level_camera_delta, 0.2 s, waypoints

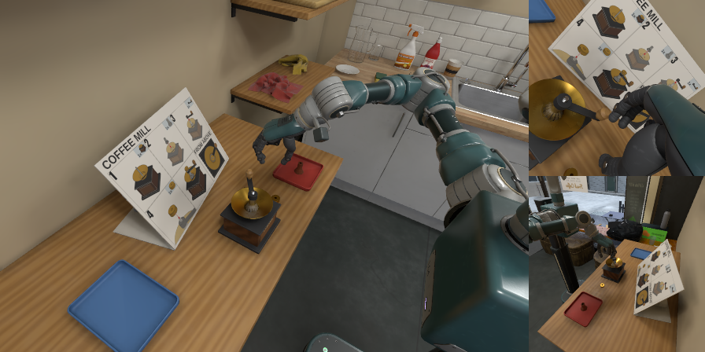R 64 458 562, -1 100 8, -99 -2 12, 41, tips 14 18 124, 24 75 125, 6 75 125, -10 41 63, -21 40 58. Base. Camera 675, 6 68 73, 100 -9 0

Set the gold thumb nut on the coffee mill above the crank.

R531623545497501499501t500499500i500500500m500500500r500499502l500500501 B500500500
